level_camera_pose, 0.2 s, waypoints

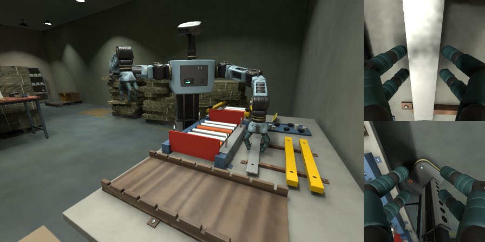R -284 119 872, 0 100 0, -77 0 64, 39, tips 19 -28 131, 19 28 131, -19 28 131, -19 -28 131. L 356 362 738, 0 100 0, 89 0 -45, 45, tips 19 30 131, 19 -30 131, -19 -30 131, -19 31 131. Base. Camera 379, -1 28 96, 100 3 0
R429530468500600500423500564039t500500500i500500500m500500500r500500500 L589590434500600500589500455045t500500500i500500500m500500500r500500500 B500500500

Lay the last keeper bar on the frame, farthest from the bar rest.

Rr500499500 L589591434500600500589500455031t500495500i500505500m500505500r500495500
